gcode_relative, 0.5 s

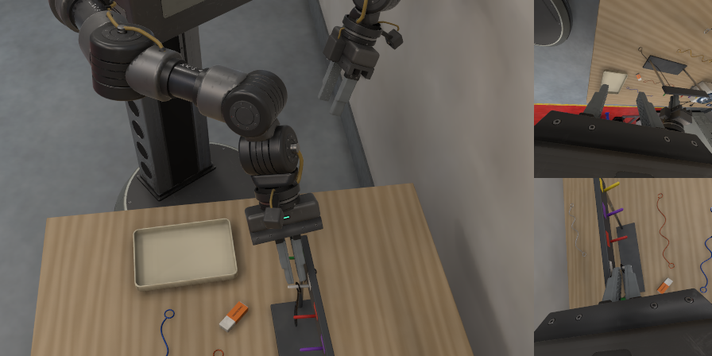R 787 -295 222, 52 -16 -84, -46 -88 -11, 8. L 593 -45 309, 5 -47 -88, 89 -38 25, 50. Camera 1206 -696 1123, -51 41 -76, 63 77 0

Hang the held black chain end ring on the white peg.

T1 G91 G1 X-47.8 Y-20.1 Z55.3 A0.0 B0.0 C0.0 S9.2
